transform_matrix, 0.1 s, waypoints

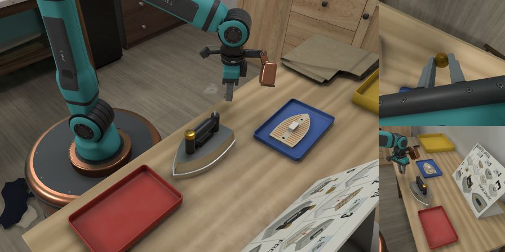R 503 276 48, 0 0 -100, -61 79 0, 24. Camera 1006 -390 668, -53 51 -68, 70 71 -1
matrix: -0.792 -0.611 0.003 0.503 -0.611 0.792 -0.002 0.276 -0.001 -0.003 -1.000 0.048; gripper: 0.024

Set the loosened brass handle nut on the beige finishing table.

matrix: -0.838 -0.545 -0.005 0.499 -0.545 0.838 0.000 0.283 0.004 0.003 -1.000 0.020; gripper: 0.012
